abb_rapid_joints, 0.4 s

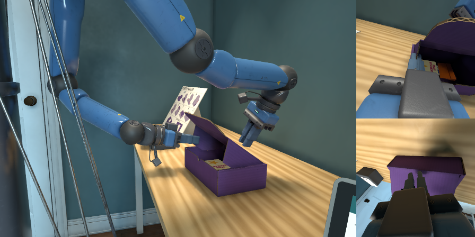R joints -9 35 51 24 -98 7, 571 -47 113, -26 36 -90, 0 -93 -37, 12. L joints -45 -19 88 -96 -43 109, 445 71 102, 98 -1 -19, -1 -100 1, 2. Torso joints 762. Base. Camera 97 -676 309, 35 92 -16, 93 -36 0
T_ROB_R: MoveAbsJ [-9.1,35.5,50.6,23.8,-97.7,7.3], vmax, fine, tool0;
T_ROB_R: g_MoveTo 12.0;
T_ROB_L: MoveAbsJ [-44.5,-18.5,88.1,-95.9,-43.3,109.2], vmax, fine, tool0;
T_ROB_L: g_MoveTo 2.0;
Set_torso [761.6];
Set_base [0.0,0.0,0.0];

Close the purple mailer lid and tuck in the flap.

T_ROB_R: MoveAbsJ [-11.2,36.8,44.8,24.0,-92.9,7.4], vmax, fine, tool0;
T_ROB_L: MoveAbsJ [-44.2,-18.5,88.2,-95.3,-42.9,108.9], vmax, fine, tool0;
T_ROB_L: g_MoveTo 0.0;
Set_base [0.1,0.0,0.0];
